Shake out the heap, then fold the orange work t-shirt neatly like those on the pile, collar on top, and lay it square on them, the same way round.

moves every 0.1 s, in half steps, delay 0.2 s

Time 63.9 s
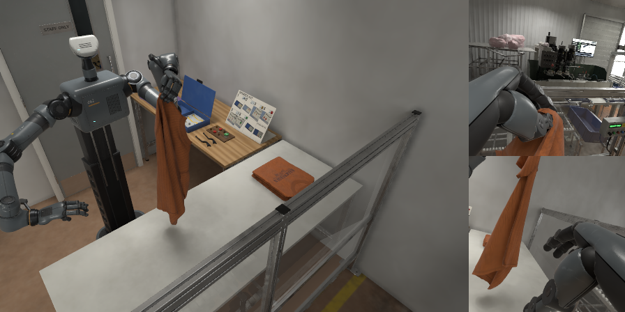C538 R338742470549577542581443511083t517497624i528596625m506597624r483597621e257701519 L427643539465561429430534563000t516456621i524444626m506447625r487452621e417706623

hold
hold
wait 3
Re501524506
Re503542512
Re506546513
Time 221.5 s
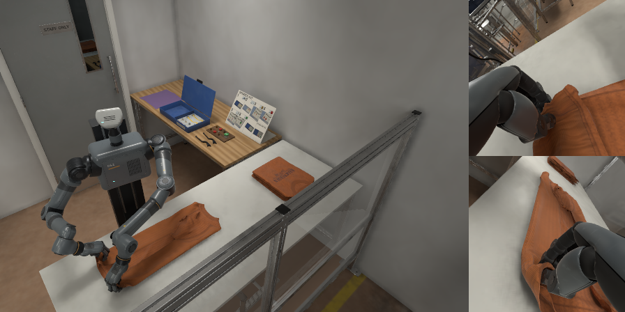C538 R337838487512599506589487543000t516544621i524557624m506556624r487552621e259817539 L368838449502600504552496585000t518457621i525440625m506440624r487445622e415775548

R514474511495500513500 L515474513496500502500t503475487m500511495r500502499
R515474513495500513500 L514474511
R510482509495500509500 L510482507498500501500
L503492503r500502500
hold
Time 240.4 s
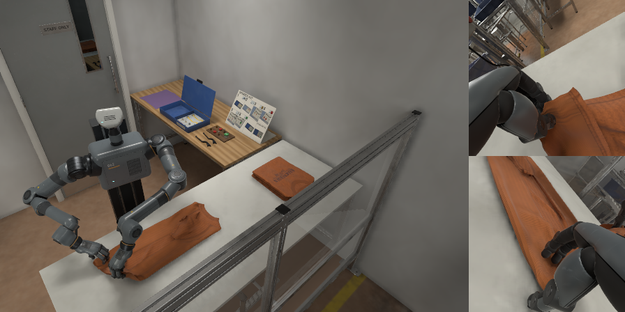C538 R333843487514599499598486489054t517511624i527580625m506583625r484580621e238798549 L373821454501600500552499585000t518457621i525440625m506441624r487446622e429769553

R504502498500500496500t499493501i500503501m500500501r500498500
R504502500500502496500t499488503i500505502m500502501r500497500
R503504501498502496500t499491503i500503501m500502501r500495500
R503506501498500496500t500498501i500499500m500498500r500495500
R503508501t500497501i500500501m500499500r500499500
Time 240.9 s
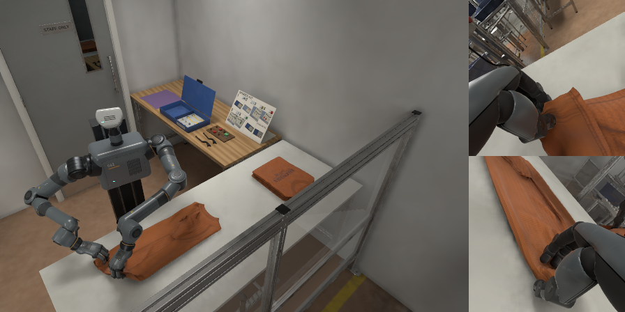C538 R334843487518598498598481489031t517527622i526571624m506577624r485574621e239800550 L373821454501600500552499585000t518457621i525440625m506441624r487446622e429769553

R502508499501500497500i500500501m500496500r500499500
R504508498500500496500t500499501i500498500m500496500r500497500
Rt500500501m500496500
R503508501500500496500t499502501i500496500m500496501r500496500
R504506500i500496500m500496500r500496500
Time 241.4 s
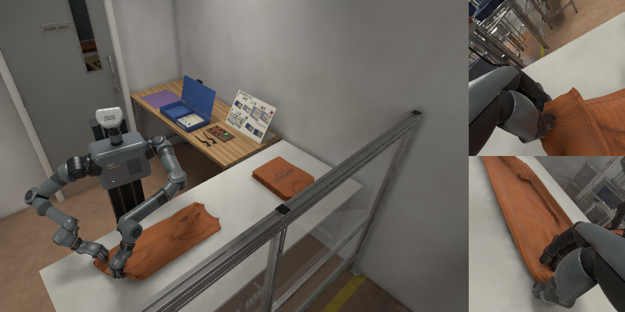C538 R335843486521598497597479489029t517525623i526569625m506572624r485569621e239800551 L373821454501600500552499585000t518457621i525440625m506441624r487446622e429769553

R504506500500500496500t500503500i500495500m500495500r500495500
R504506500500500496500t500503500m500495500
R504506500500500496500t500503500i500496500m500495500r500496500
R504506498500500496500t500503500i500496500m500495500r500496500
R502504499500500496500t500503500i500495500m500495500r500496500
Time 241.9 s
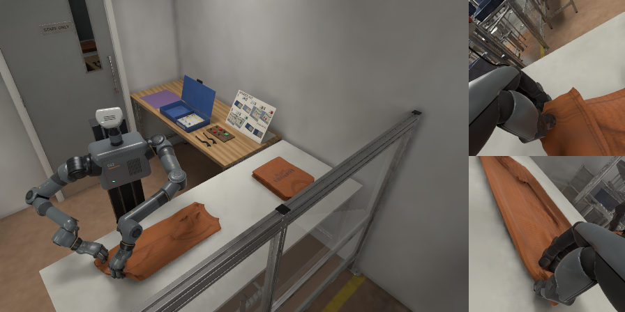C538 R335843487523597498597476489019t517529623i525563625m506566625r486564621e239801552 L373821454501600500552499585000t518457621i525440625m506441624r487446622e429769553

R503504501t500503500m500495500r500496500
R504504500498500496500i500496500m500495500r500496500
R504504500498500496500t500503501i499495500m500495500r500494500
R504504500500500496500t500503501i499494500m500495500r501494500
Rt500503501i499494500m500494500r501494500
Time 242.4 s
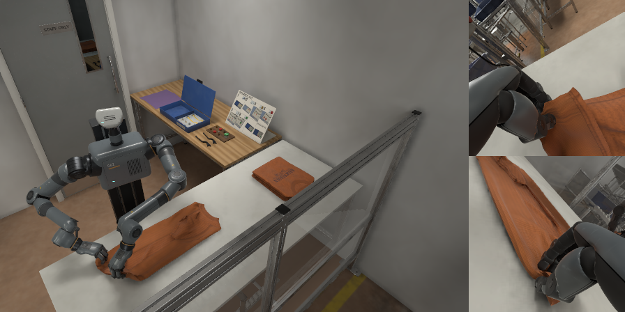C538 R336843486527596497596473489007t517533623i524557625m506558625r487557621e240802553 L373821454501600500552499585000t518457621i525440625m506441624r487446622e429769553

Rt500505500i499494499m500494500r501494500
Rt500506500i499494499m500494500r500494499
R502506499t500507499m500494499
Rt501512496i499492497m500495497
Rt503525490i499484494m500491495
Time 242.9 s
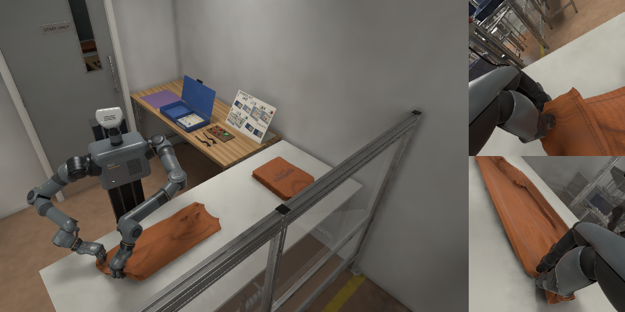C538 R337843486528596497595472489000t517536625i524552625m506552626r487549621e240802553 L373821454501600500552499585000t518457621i525440625m506441624r487446622e429769553

Rt505536482i498477489m500488493
R500504500t505537481i498476488m500487493
Ri498477489
hold
R500500500
R500496500499496503500
R501490502500492504500
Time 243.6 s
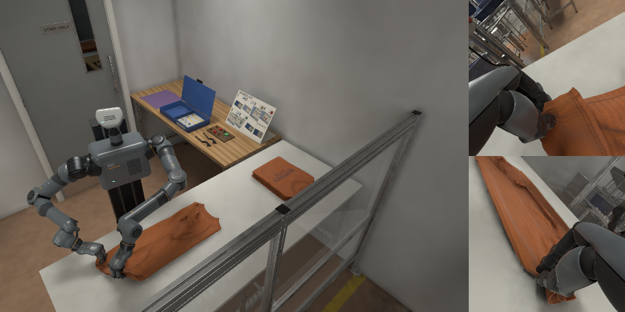C538 R337843487528596497595472489000t517538624i524551625m506551625r487548621e240802553 L373821454501600500552499585000t518457621i525440625m506441624r487446622e429769553

R501484502501490506500
R502482504501488506500
R502480504499488507500
R503480503499490507500
R504478505501488506500
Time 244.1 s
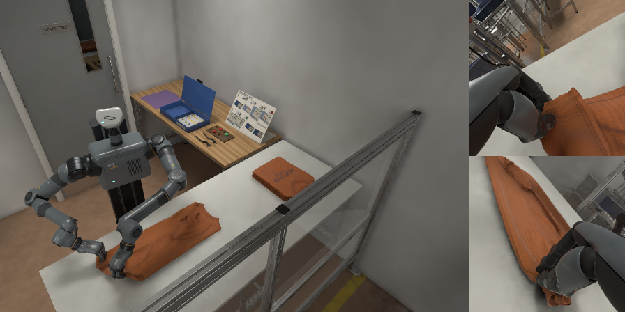C538 R337839487523597499597477498000t516538624i524551625m506551625r487547621e239800548 L373821454501600500552499585000t518457621i525440625m506441624r487446622e429769553

R506476508501484506500
R507474510499482507500
R507472510499484507500
R506472508499484507500
R507472510501484506500
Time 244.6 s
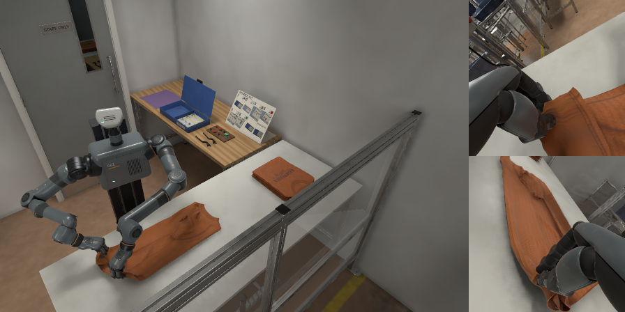C538 R338833489517599501598483512000t516538624i524551625m506551625r487547621e240797541 L373821454501600500552499585000t518457621i525440625m506441624r487446622e429769553

R507472510501482506500
R508472509499482507500
R508472508499484507500
R507472510500484504500
R503482507500488504500
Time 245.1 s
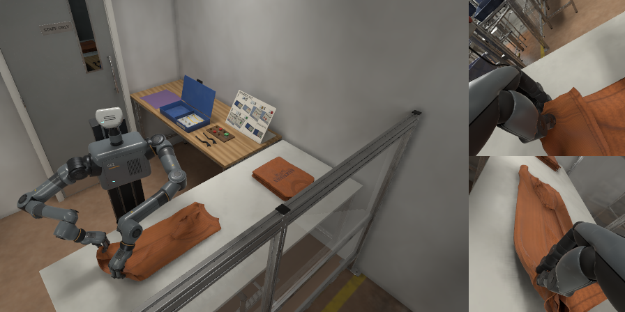C538 R340826491510599502596489526000t516538624i524551625m506551625r487547621e241794534 L373821454501600500552499585000t518457621i525440625m506441624r487446622e429769553

hold
R500498500500500500500
hold
hold
hold
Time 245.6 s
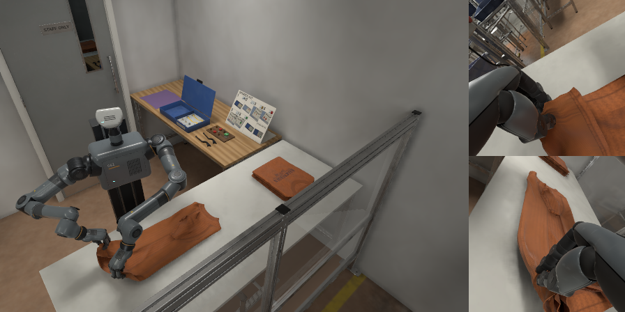C538 R340823492508600503594492532000t516538624i524551625m506551625r487547621e243792530 L373821454501600500552499585000t518457621i525440625m506441624r487446622e429769553

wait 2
R512488512503494503500 L513488510
R522474525506488508500 L527476521500502500500
R526468530507486512500 L533470525500504500500
R526468530507488512500 L533472525
R526468530507488510500 L531472526501502502500
